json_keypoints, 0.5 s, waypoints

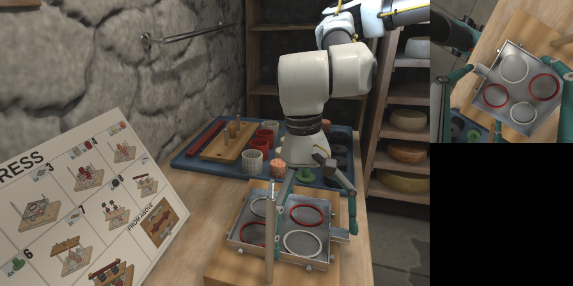R 417 -16 53, -11 1 -99, 99 -3 -11, 175, tips 0 -80 202, 95 47 191, -94 45 193. Base. Camera 432 450 453, 31 -85 -43, -95 -31 -6
{"arm": {"points": [430.4, -16.7, 171.8, 320.3, -12.7, 63.4, 513.9, -18.8, 41.8], "thumb": [0.0, -80.4, 201.9], "index": [95.5, 47.4, 191.4], "middle": [-93.8, 45.3, 193.3]}, "base": [0.0, 0.0, 0.000]}

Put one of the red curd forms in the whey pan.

{"arm": {"points": [434.9, -32.7, 204.5, 325.4, -33.1, 95.4, 519.2, -32.5, 74.9], "thumb": [0.0, -118.3, 184.9], "index": [103.1, 59.6, 184.6], "middle": [-102.3, 59.0, 184.1]}, "base": [0.0, -0.1, 0.000]}
